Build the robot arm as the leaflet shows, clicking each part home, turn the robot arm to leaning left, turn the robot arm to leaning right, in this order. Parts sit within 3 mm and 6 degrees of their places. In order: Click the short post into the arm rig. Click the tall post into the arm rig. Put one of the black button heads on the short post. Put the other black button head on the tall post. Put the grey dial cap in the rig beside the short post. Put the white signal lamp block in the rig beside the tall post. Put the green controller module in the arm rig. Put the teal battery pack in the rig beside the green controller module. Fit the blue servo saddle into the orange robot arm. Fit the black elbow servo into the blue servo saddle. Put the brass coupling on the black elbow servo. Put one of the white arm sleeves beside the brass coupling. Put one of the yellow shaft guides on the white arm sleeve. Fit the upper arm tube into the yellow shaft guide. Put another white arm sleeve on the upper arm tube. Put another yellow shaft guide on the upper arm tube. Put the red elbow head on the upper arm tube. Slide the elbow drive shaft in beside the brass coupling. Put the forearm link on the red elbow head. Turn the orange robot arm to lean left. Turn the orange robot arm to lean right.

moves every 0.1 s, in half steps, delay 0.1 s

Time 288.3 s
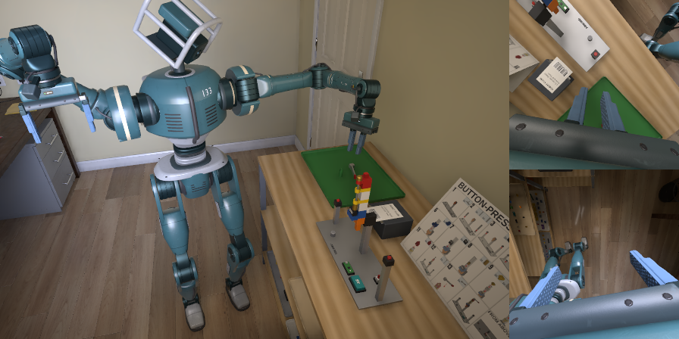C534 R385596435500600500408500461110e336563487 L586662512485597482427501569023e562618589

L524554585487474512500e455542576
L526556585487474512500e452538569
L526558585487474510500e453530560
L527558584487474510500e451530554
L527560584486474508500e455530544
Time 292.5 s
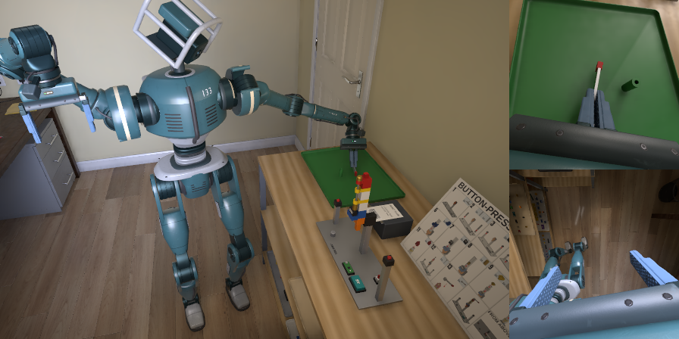C534 R385596435500600500408500461110e336563487 L609719577496577437400499505004e540653604

L499472498
L499490498
hold
hold
L501500502
L500500504 B501500500
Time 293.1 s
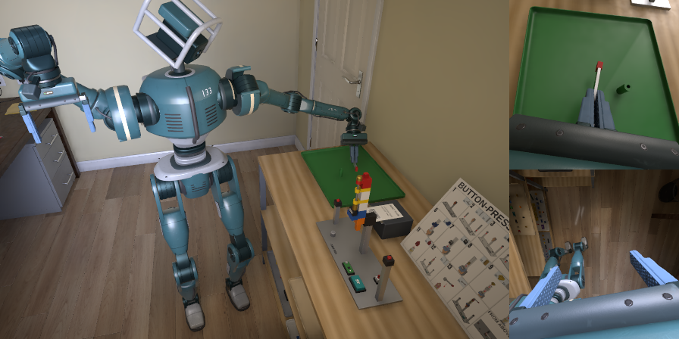C534 R385596435500600500408500461110e336563487 L609716577496577436400498505004e539652606

L499500509 B503499500
L497502514 B506499500
L496500517 B509498499
L497500520 B510498499
L496500523 B511497499
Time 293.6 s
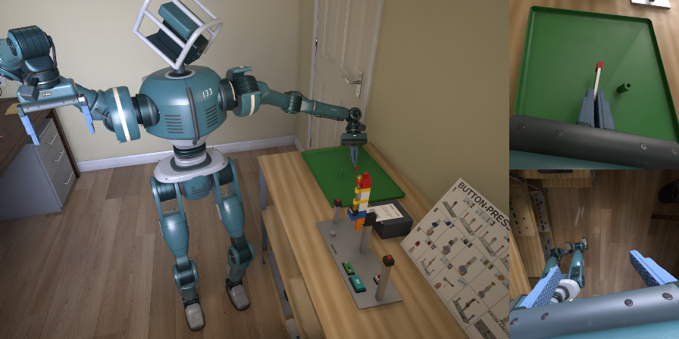C534 R386596432500600500408500461110e336563485 L609716577496577436400498505004e540652604

L494500528 B513497499
L493500531 B514497499
L495500530 B515497499
L495500530 B515497499
L495500530 B515497500
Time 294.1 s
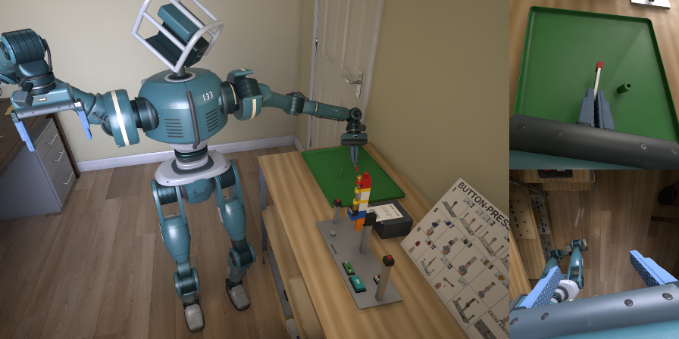C534 R387596425500600500408500461110e337563478 L609716577495577436400498505004e541650597

L495500530 B514497500
L496500528 B513497499
L497500525 B511497499
L496500521 B509498499
L496500517 B507498500
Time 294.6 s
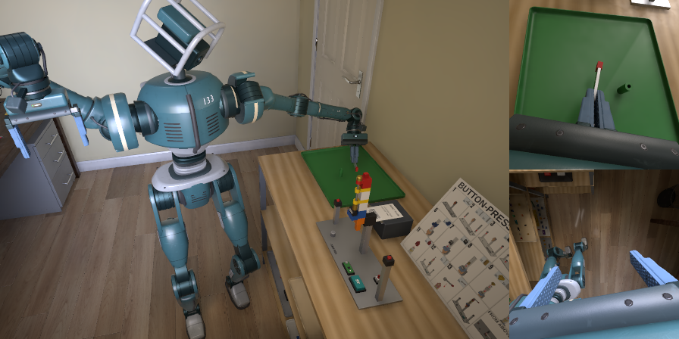C534 R388596417500600500408500462110e339563470 L609716577495577436400499506004e545649588

L498500512 B506499500
hold
L501500502
hold
hold
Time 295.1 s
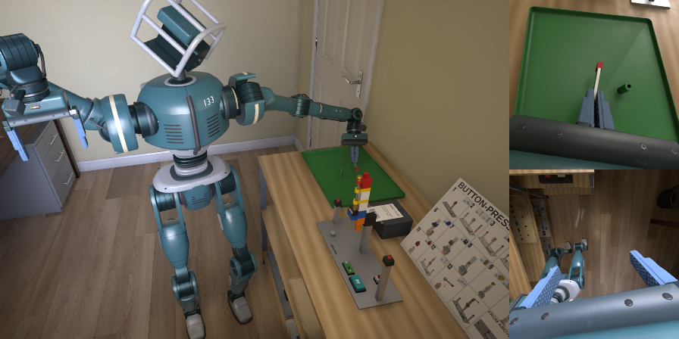C534 R388596416500600500408500462110e339563468 L609716577495577436400499506004e546648586

L499500498500498500500
hold
hold
L489480489
L477458475
